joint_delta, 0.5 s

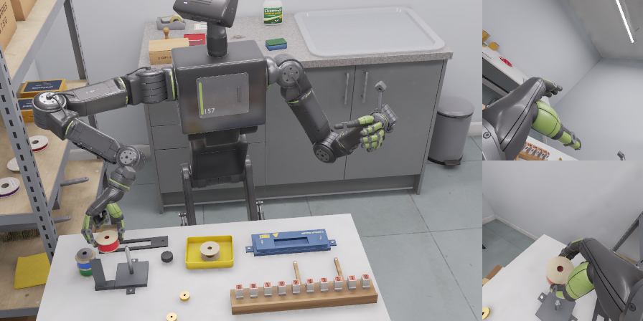R joints 105 69 -118 122 -139 88 -27, 484 -387 1021, 51 6 -86, 13 -99 1, 51, tips 15 13 124, 24 79 125, 6 79 125, -10 41 57, -22 42 51. L joints 11 24 36 118 100 -63 38, 431 292 1228, 24 -97 9, -92 -26 -29, 96, tips 15 12 123, 21 -106 124, 4 -106 125, -13 -107 122, -28 -104 102. Torso joints 473. Base. Camera 1606 -220 2023, -80 14 -58, 19 98 -3

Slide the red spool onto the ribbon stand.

R478443481547497543594485t501517498i498491499m500491498r500501499l501499501 L505503501503497499509500 T495 B500500500
